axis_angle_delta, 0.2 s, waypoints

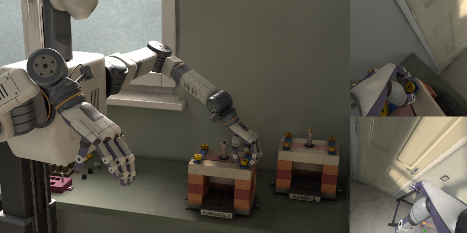R 420 -381 491, 0 0 -100, 100 0 0, 96, tips 15 -12 123, 21 106 124, 4 106 125, -13 107 122, -28 104 102. L 459 468 203, 1 0 -100, -100 1 -1, 32, tips 15 -24 124, 24 -70 125, 6 -70 125, -10 -40 67, -21 -39 60. Base. Camera 929 -1181 896, -39 87 -30, 91 41 0

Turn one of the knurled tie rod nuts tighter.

right position: 0.0 0.0 0.0; thumb: 0.0 0.0 0.0
left position: 0.0 0.0 0.0; gripper: 2.5; thumb: 0.0 -0.4 0.0; index: -0.1 0.4 0.0; middle: 0.0 0.5 0.0; ring: 0.0 0.0 0.0; little: 0.0 0.0 0.0
base: 0.0 0.0 0.0
